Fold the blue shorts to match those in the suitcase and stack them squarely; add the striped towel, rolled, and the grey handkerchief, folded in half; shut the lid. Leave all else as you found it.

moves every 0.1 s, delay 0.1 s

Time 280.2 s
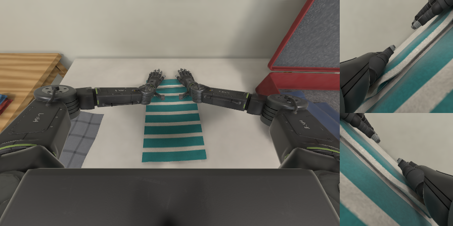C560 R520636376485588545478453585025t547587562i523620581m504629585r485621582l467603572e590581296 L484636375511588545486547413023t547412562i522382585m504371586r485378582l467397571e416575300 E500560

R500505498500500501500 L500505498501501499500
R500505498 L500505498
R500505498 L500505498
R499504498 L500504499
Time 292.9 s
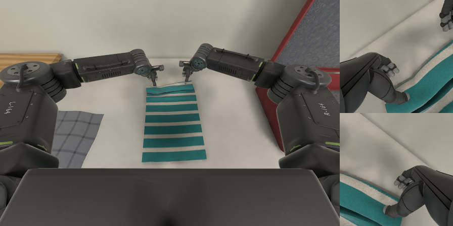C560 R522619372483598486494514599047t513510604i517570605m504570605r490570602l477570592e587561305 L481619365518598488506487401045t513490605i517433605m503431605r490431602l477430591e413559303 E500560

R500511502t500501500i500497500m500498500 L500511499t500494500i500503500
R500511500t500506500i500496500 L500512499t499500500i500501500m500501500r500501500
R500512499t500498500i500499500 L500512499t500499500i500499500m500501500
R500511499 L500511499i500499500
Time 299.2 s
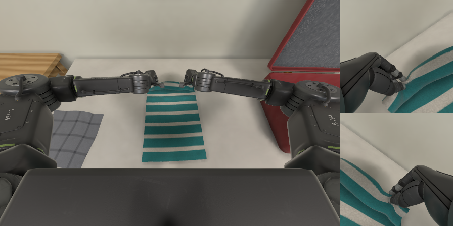C560 R522618364482595527496472596002t512529606i518542606m504545607r489539602l476540592e598567297 L482618362516595529504528404000t514471605i522460605m503458606r489461602l477460592e407564299 E500560

R499504484518500501500 L500505484518501500500e496517492
R499506484519500501500 L500506484519501500500
R500507484519500501500e503520488 L500507484519500500500
R500508484518500501500e502520488 L500508484518500500500
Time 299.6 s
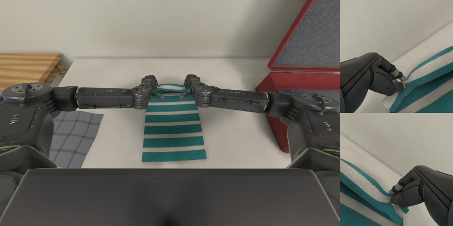C560 R522619359481587545497453588002t512530606i518543606m504545607r489539602l476540592e600574292 L482619358515587547503547412000t514471605i522460605m503458606r489461602l477460592e406569296 E500560

R500509485517500501500 L501509485516500500500
R500509487515500500500 L501510487515500500500e502523490
R500509490512500500500 L501508490512500500500e502522490
R499507492509500500500 L500507492509500501500e501520490
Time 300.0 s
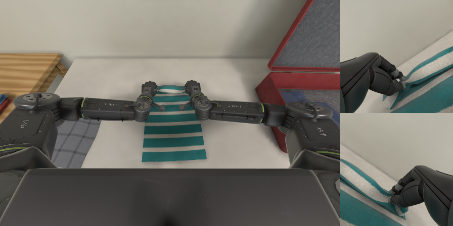C560 R522621356481577560497438578002t512530606i518543606m504545607r489539602l476540592e601580289 L482621354515577562503562422000t514471605i522460605m503458606r489461602l477460592e406576293 E500560

R499505495 L500504495506500500500
L500502497
hold
hold
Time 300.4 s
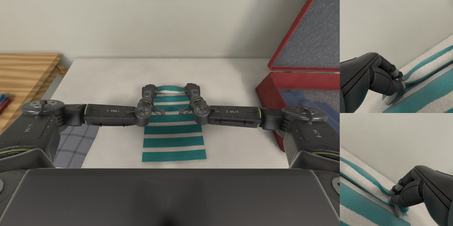C560 R522623354480574565497434575002t512530606i518543606m504545607r489539602l476540592e600583287 L482623353515573567503567426000t514470605i522459605m503458606r489461602l477460592e406581291 E500560

hold
R500497498499500500500 L499497498498500500500i494510496
R500493497497500500500t502514495i500495498m499498497r499506501l498506501 L499493497496500500500t500488495i495502498m500500498r499493501l498494501e496499497
R500488496493500500500t501496499i500511501m499511499r499515501l498518502 L499488496492500500500t499505499i497489501m500486500r498479502l497484502e494498496
R500485495489500500500t501484499i500519500m499522500r500522500l500523500 L499485496488500500500t500517500i499477501m500475501r499475501l500475500e493494498
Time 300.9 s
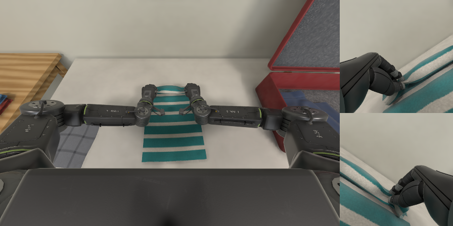C560 R522622354480574564497434575003t512530606i518543606m504546607r489540603l476541592e601583287 L482622353515574565503566425000t513470605i519458606m503457606r489460602l476459592e405581290 E500560

R500483496486500500500t501481499i499523500m500518499r500521499l502521499 L500484496485500500500t500520500i499481500m500480499r501480499e494488502
R500484497483500499500t500486499i499517498m500511498r501513499 L500484497483500500500t500514500i499485499m500488498r502490498e495483505
R500486500481499499500t500494500i500508499m500503499r501507499l501506499 L500486500481500500500t500505500m500497499l502494499e497480508
R500488504480499499500t500499500l501502499 L500488504481500499500i500497500e499478510
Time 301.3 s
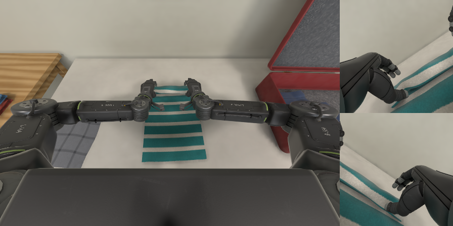C560 R522618353481582553497445584040t512513604i517564606m503566605r489565602l476567592e602578289 L482618351515583554503554416039t513487604i518436606m503434605r489434603l476435592e403578290 E500560

R499490507480500499500r500501500 L500490508480500499500e501476512
R499491511481500499500 L500491511480500499500l500499500e503475513
R499493513481500499500 L500493513480500500500e505476513
R500494514481500500500 L500494514481500500500e506479512
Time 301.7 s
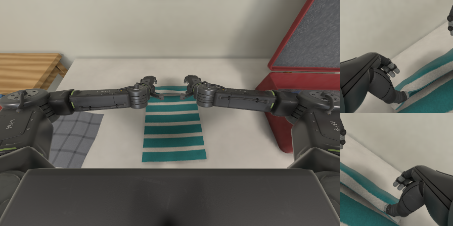C560 R522615354482592534496465594043t513512604i518567606m503567605r490567602l477569592e602570293 L481615353516593535503534406042t513488605i518433606m503433606r490433602l477431592e403571294 E500560

R500496513480500500500 L500496514481500499500e509482512
R500497513480500500500 L500497513481500499500
R500499513480500499500 L500499513481500499500
R499500513481500499500 L500500513481500499500
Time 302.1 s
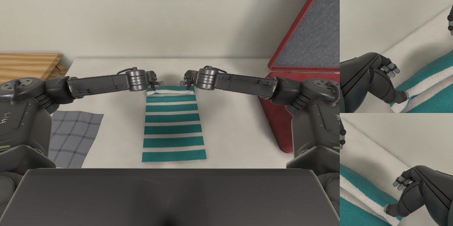C560 R522615358482598513496486599043t513512604i518567606m503567605r489567602l477569591e599564297 L481615357516598514504514401042t513488605i518433606m503433606r490433602l477431592e406565297 E500560

R499501513482500500500 L500501513482500499500
R499501512484500500500 L501501511484500499500
R500502509487500500500 L501501509487500499500
R500501506491500500500 L501502506490500500500
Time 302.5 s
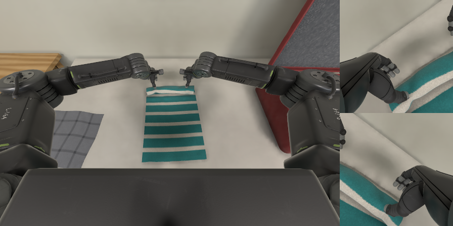C560 R522615362483598493496507600043t513512604i518567606m503567605r489567602l477569591e594561301 L481615361517598494504493400042t513488605i518433606m503433606r490433602l477431592e410562300 E500560

hold
R500500501 L500500501
R500500500499500500500
hold
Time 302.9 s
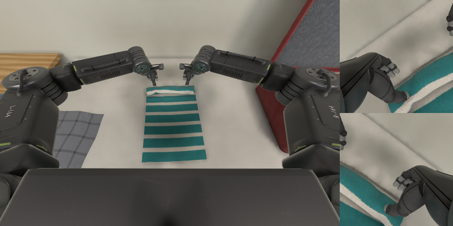C560 R522616363483597485496515599043t513512604i518567606m503567605r489567602l477569591e592561302 L482616362517597485504484401042t513488605i518433606m503433606r490433602l477431592e412562302 E500560

hold
hold
R500501500 L500501500
R500503501 L499503501
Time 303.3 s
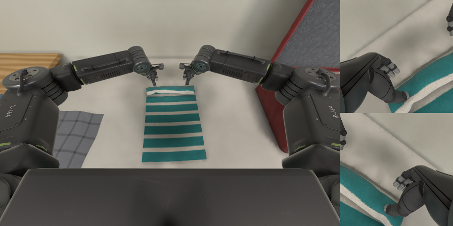C560 R522616364483597484496515599043t513512604i518567606m503567605r489567602l477569591e592561302 L482616362517597485504484401042t513488605i518433606m503433606r490433602l477431592e412562302 E500560

R500506503 L499506501
R500508504 L499508502
R499509503 L499510502
R499510503 L499510501
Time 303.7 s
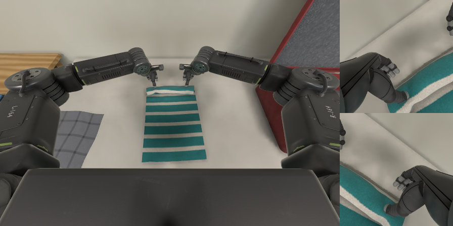C560 R522618365483597484496516599043t513512604i518567606m503567605r489567602l477569591e591562303 L481618363517597485504484401042t513488605i518433606m503433606r490433602l477431592e413563302 E500560

R500510501 L500510500501499499500
R500511500500499499500 L500510500
R501511499e497502501 L500511500
R500511500 L500511499500500500500
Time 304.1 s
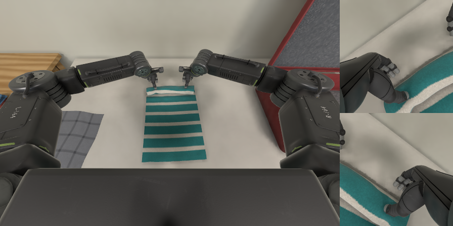C560 R522622365483597484496516599043t513512604i518567606m503567605r489567602l477569591e590563303 L481621364518597486504485401042t513488605i518433606m503433606r490433602l477431592e413564302 E500560

R500509500 L500510499
R500509499 L500509499
R500507499 L500507499
R500505499 L500505499
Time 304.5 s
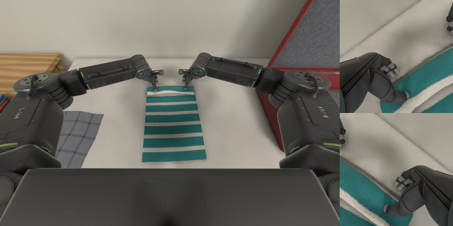C560 R522625366484597484495516599043t512512604i518567606m503567605r489567602l477569591e589564303 L481625364518597485504484401042t513488605i518433606m503433606r490433602l477431592e413566302 E500560

L500503499
hold
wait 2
R499501499500501501500t500505500i500495500m500495500r500495500l500494500 L500502498t500495500i500505500m500506500r500505500l500505500
R499501498499501501500 L500503498499500500500
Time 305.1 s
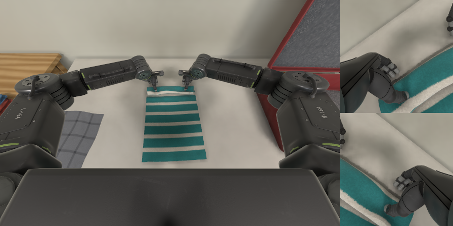C560 R522626366484597484495516599043t512512604i518567606m503567605r489567602l477569591e589565303 L481626364518597485504484401042t513488605i518433606m503433606r490433602l477431592e414567302 E500560

R499501497498501501500t500505500i500494500m500495500r500495500l500494500 L500503497498500500500i500506500m500506500r500505500l500504500
R500501497497500500500t501504500i500493500m500494500r500495500l500495500 L500502497497500500500t500495500i500507500m500506500r500505500l500505500
R500501497497500500500t501504500i500493500m500494500r500495500l500495500 L500502497497500500500i500507500m500506500r500505500
R500500497496500500500t501504500i500493500m500494500r500495500l500495500 L500501497496500500500t499496500i500507500m500506500r500505500l500505500
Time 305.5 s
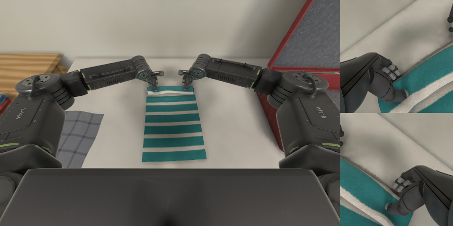C560 R522626365483597482496518598032t512516604i518559606m503560606r489561602l477561592e589565303 L481626363518597483504482402031t513485605i518441606m503441606r490439602l477437592e414567302 E500560

R500500497495500500500t501504500i500493500m500494500r500495500l500495500 L500501498495500500500t500495500i500507500m500506500r500505500l500505500e504497503
R500500497494500500500t500505500i500493499m500494499r500495500l500495500 L500501498494500499500t500495500i500507500m500506500r500505500l500505500e504497503
R500501498493500499500i500492499m500494499r500495500l500495500 L500502498494500500500t500494500i500507500m500506500r500505500l500505500
R500501498492500499500t501505500i500493500m500495500r500495500l500495500 L500501498492500500500t500494500i500508499m500507499r500505500l500506500
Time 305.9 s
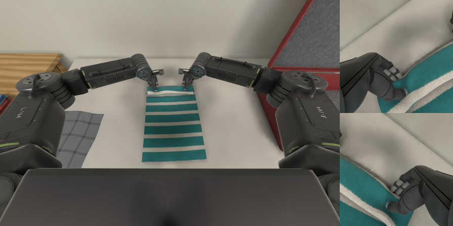C560 R522626364483596477496523597020t512519604i518551606m503552605r489554602l477555592e588565304 L481626363518596478504477403020t513482605i518449606m503448606r490446602l477444592e415566303 E500560

R500500498491500500500t501506500m500496500r500495500l500495500 L500501497491500500500t500493500i500508499m500508499r500505500l500506500
R500500498489500500500t501506500i500493499m500495500r500495500l500495500 L500501497488500499500t500497499i500508498m500508498r500505500l500506500
R500501498487500500500t500507500i500492498m500494500r500495500l500495500 L500502498486500499500i500508498m501508499r500505500l500506500
R500501498485500499500t500508500m500494500r500494500l500495500 L500502499485500499500m501508499r500505500l500506500
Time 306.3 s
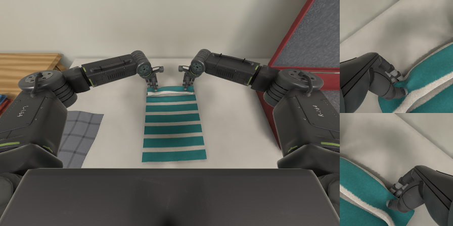C560 R522626364483593467496532595012t512522605i518545606m503548606r489548602l476548592e585564305 L481626362519593469504468405015t513482606i518456606m503453606r490452602l476451592e417565304 E500560

Rt500504499m500493499r500494500l501495500 L500501499489500500500m500507499r500505500l501506500
Rt501506499r500494499l501495500 Lt500485498i499504499m500503498r500507500l501505500
R500499498498500500500t501515496i498493497m501496498r500495499 Lt501478495i498507497m501504497r500505500
R500499498499500500500t502523494i498490496m501496497 Lt501474493i498509496m501505497
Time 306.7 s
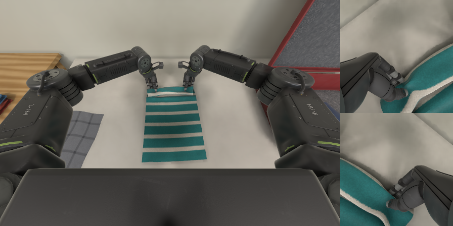C560 R522626363484588456496544590009t512521606i519541605m503542606r489541603l477542592e581565306 L481627361519588457504455411009t513482605i518460605m503460606r490459603l477458592e421566305 E500560

Rt503527491i498488494m501494496 Li499508496
hold
Lt502479493i501508496m500505498
hold
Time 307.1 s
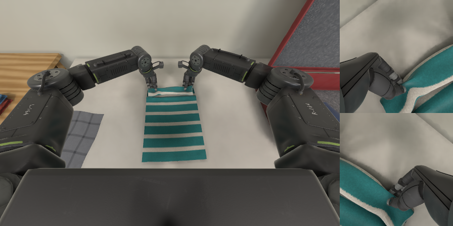C560 R522626363484588455496545589005t512525605i519542605m504543606r489539602l477540592e581565307 L481626361519588456503455411002t513476605i515462604m504461605r490462602l477460592e421566305 E500560

Lt502478493i501509496
Lm501505498
Rt502523492 L500500499
R500496499503500500500 L500497498503500500500t502478493
R501492498507500500500 L501493497506500500500
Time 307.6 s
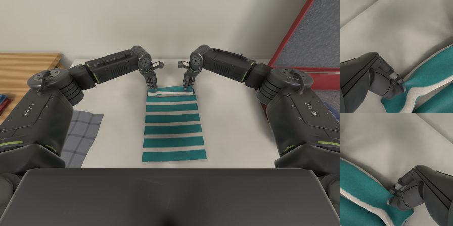C560 R522626363484588455496545589005t513525605i519542605m504543606r489539602l477540592e581565307 L481626361519588456503455411001t513476605i516462604m503461605r490462602l477460592e421566305 E500560

R501488497511501500500i497487495 L501489496511500500500
R501486495515500500500e519492493 L501486495514500500500m501506497
R500486493517500501500e521491492 L500486493517500500500
R500487491518500501500t502523492 L500487492518500501500
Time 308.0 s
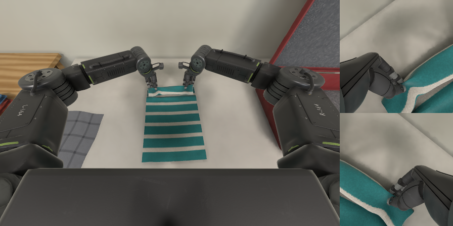C560 R522623362484593466497534594004t513526605i520541605m504543606r489539602l477540592e585563305 L482623361519593467504466406001t513475605i516461604m503461605r490462602l477460592e417564304 E500560

R500488490518500501500 L500488491519500501500e483496492
R500490489518500501500t502523492 L500489489519500500500e484496492
R500491488518500501500 L500491488519500500500e484498491
R500493487519500501500 L501492487518500500500e486503491
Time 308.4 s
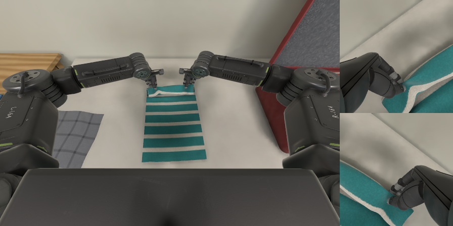C560 R522620360483598486497514599004t513526605i520542605m504543606r489539602l477540592e592561302 L482620359518598487504486401001t513475605i516461604m503461606r490462602l477460592e411563301 E500560

R500494485519500501500 L500494485518500500500
R499494484519500501500 L500494484518500500500
R500495483518500501500 L500495483519500500500
R499496482518500500500 L500496483519500501500
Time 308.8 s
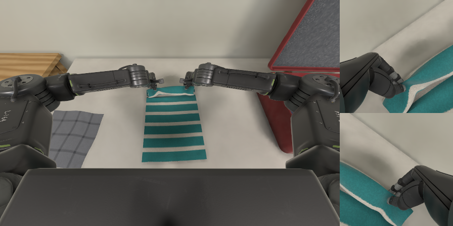C560 R522618357482598506497493600003t513527605i520542605m504543606r489539602l477540592e598563298 L482618355517598507504506400001t513474605i516461604m503461606r490462602l477460592e406564298 E500560

R500498482519500500500 L501498483519500501500
R500499483519500501500 L500500483519500501500
R500501483519500501500 L500501482519500500500
R500503483519500501500 L500502482519500500500e496515491
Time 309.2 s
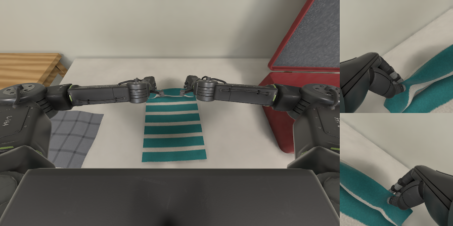C560 R522617352482595526497473596003t513527605i520542605m504543606r489539602l477540592e601567294 L482617351516595528504527404000t513474605i516460605m503461606r490462602l477460592e404569295 E500560

R500504483519500501500 L501504482518500500500
R500506483519500501500 L501506483518500500500
R499507483519500501500e501519489 L500507484519500500500
R499509484518500500500 L500508484519500500500e500525486
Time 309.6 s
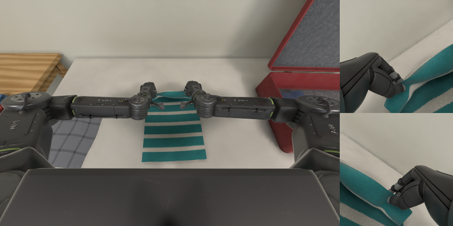C560 R522618348481587545498453588002t513528605i520542606m504543606r489539602l477540592e603574290 L482618346515587546504546411000t513474605i516460605m503461606r490462602l477460592e403574292 E500560

R499509485517499500500 L500509485517501500500e500529483
R499510487515499500500e499523487 L500510486515501501500e501531481
R500509489512500501500e499523486 L500509489512500501500e501527483
R500507492510500501500e499520487 L500508492509500501500e502521486
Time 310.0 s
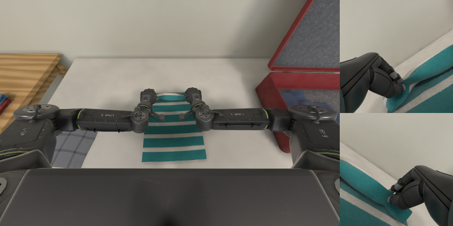C560 R522621344481577560497438579002t513528605i520542606m504543606r489539602l477540592e603580287 L482621342516578561503562421000t513473605i516460605m503461606r490462602l477460592e403582287 E500560

R500504494 L500505495506500500500
hold
hold
hold
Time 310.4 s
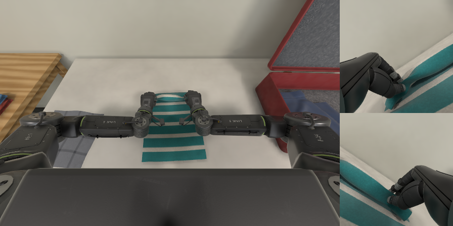C560 R522622343480573565498433574002t513528605i520542606m504543606r489539602l477540592e603585283 L482622341515573566503567425000t513473605i516460605m503461606r490462602l477460592e403587284 E500560

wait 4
L499500500
hold
hold
hold
R500497499499500500500t501518494i497490496m500496498r500502501l499502501 L500497499499500500500t501483494i500509496m501503497r499497500l499498500
R500494498496500499500t500504498i498502500m500507500r500508501l497512502 L500493497497500500500t500495498i502493502m500491500r499490501l497489502e498500498
R500489497492500499500t499489500i499517501m500521501r500524501l498521501 L499489496493500500500t500510500i502482502m500481500r499476501l498479501
